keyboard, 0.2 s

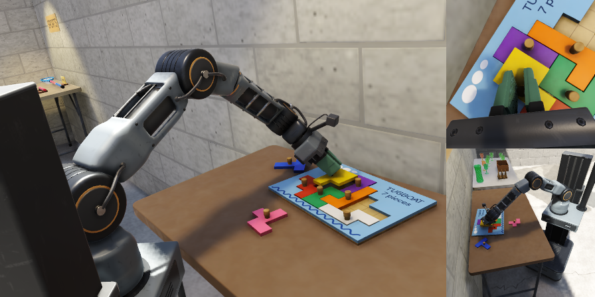R 221 444 940, 62 74 -25, -37 0 -93, 13. Base. Camera 502, -6 34 94, 99 16 0

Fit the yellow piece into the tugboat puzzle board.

> f3 x13
